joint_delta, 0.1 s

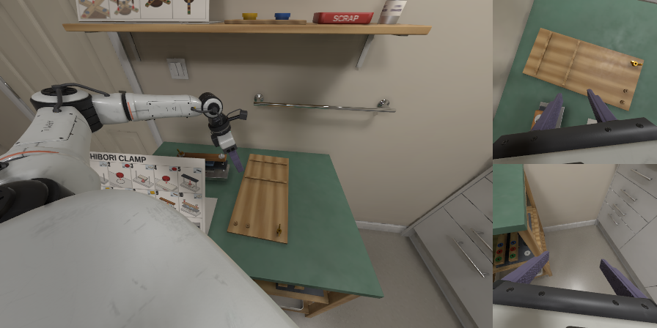R joints -30 18 20 121 -140 53 -21, 395 -357 790, 70 12 -71, 17 -99 0, 128. L joints 96 79 -105 100 -87 64 -11, 478 413 935, 25 -15 -96, -52 -85 0, 62. Torso joints 401. Base. Head 42 42. Camera 132 56 1377, 55 50 -67, 67 -74 0

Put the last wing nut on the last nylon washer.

R499501501503500502501500 L502459470539485468525500 T498 B500500500 E500500
